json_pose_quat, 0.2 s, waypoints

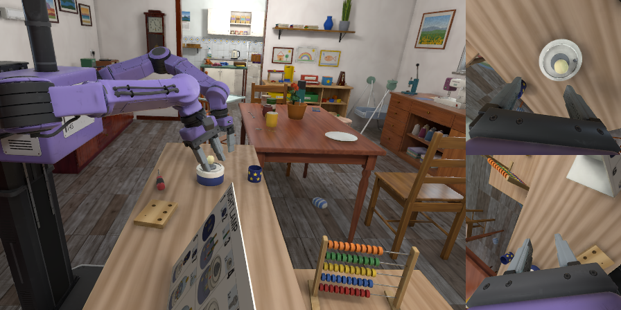R 587 -169 1004, 38 6 -92, -68 -65 -33, 46. L 596 164 929, 11 -1 -99, -76 65 -9, 85. Base. Camera 643 -925 1328, 0 93 -37, 100 2 5
{"right": {"position": [0.587, -0.169, 1.004], "rotation": [0.109, -0.894, 0.402, -0.166], "gripper": 0.046}, "left": {"position": [0.596, 0.164, 0.929], "rotation": [0.048, -0.419, 0.906, -0.029], "gripper": 0.085}, "base": [0.000, 0.000, 0.000]}

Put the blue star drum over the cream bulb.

{"right": {"rotation": [0.108, -0.892, 0.407, -0.164]}, "left": {"position": [0.607, 0.165, 0.930], "rotation": [0.057, -0.500, 0.863, -0.043]}, "base": [0.000, 0.000, -0.001]}
